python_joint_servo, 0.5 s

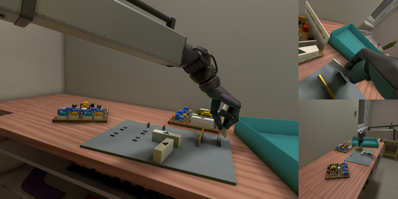R joints 46 80 302 -30 -54 53, 599 -669 64, -1 0 -100, 4 -100 0, 0, tips 15 42 121, 22 55 121, 6 54 122, -8 29 70, -16 30 61. Torso joints 703. Base. Camera -6 -466 244, 98 7 -18, 8 -99 6
arm.servo_j([0.809, 1.394, 0.302, -0.516, -0.949, 0.926])
arm.gripper.move(0.000)
arm.move_thumb(0.015, 0.042, 0.121)
arm.move_index(0.022, 0.055, 0.121)
arm.move_middle(0.006, 0.054, 0.122)
arm.move_ring(-0.008, 0.029, 0.070)
arm.move_little(-0.016, 0.030, 0.061)
torso.move(0.703)
base.move(0.000, 0.000, 0.000)

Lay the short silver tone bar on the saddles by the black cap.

arm.servo_j([0.644, 1.390, 0.256, -0.573, -0.989, 1.047])
arm.move_thumb(0.022, 0.081, 0.094)
arm.move_index(0.019, 0.034, 0.112)
arm.move_middle(0.004, 0.034, 0.110)
arm.move_ring(-0.008, 0.028, 0.065)
arm.move_little(-0.016, 0.030, 0.058)
